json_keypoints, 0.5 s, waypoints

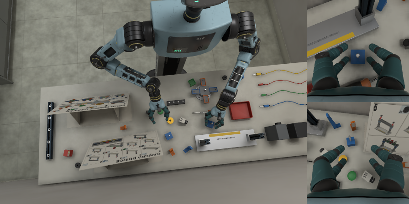R 384 -150 141, 70 11 -71, 15 -99 0, 59, tips 19 -38 131, 19 37 131, -19 38 131, -19 -37 131. L 437 174 51, 58 -27 -77, -43 -90 0, 46, tips 18 32 130, 19 -30 130, -19 -30 130, -19 31 131. Base. Camera 563 -216 1315, -23 3 -97, 11 99 1
{"right": {"points": [299.6, -162.5, 225.9, 377.4, -110.8, 140.9, 389.6, -188.7, 141.2], "thumb": [18.6, -37.6, 131.0], "index": [18.6, 37.5, 131.4], "middle": [-18.6, 37.6, 130.9], "ring": [-18.6, -37.4, 131.0]}, "left": {"points": [367.3, 206.8, 143.3, 422.5, 144.3, 51.0, 451.0, 203.6, 51.2], "thumb": [18.4, 32.2, 130.5], "index": [18.6, -29.7, 130.3], "middle": [-18.6, -29.9, 130.4], "ring": [-18.6, 30.5, 130.5]}, "base": [0.0, 0.0, 0.000]}

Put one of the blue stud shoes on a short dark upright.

{"right": {"points": [299.6, -162.6, 226.1, 377.3, -110.9, 141.0, 389.4, -188.8, 141.2], "thumb": [18.6, -38.4, 131.3], "index": [18.6, 38.3, 131.4], "middle": [-18.6, 38.1, 131.1], "ring": [-18.6, -38.0, 131.1]}, "left": {"points": [374.2, 203.6, 122.2, 428.7, 139.5, 29.9, 458.7, 201.9, 30.2], "thumb": [18.4, 33.5, 131.0], "index": [18.6, -32.6, 130.8], "middle": [-18.6, -32.8, 130.9], "ring": [-18.6, 32.2, 131.1]}}
